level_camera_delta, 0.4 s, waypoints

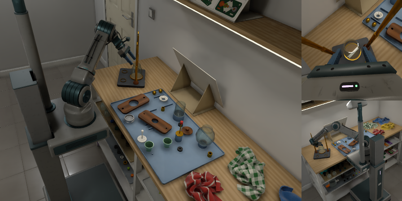R -73 869 1524, 66 74 -15, -21 0 -98, 68. Base. Camera 1024, 4 63 78, 100 -7 0

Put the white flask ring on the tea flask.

R436509349500512500500 B500500500
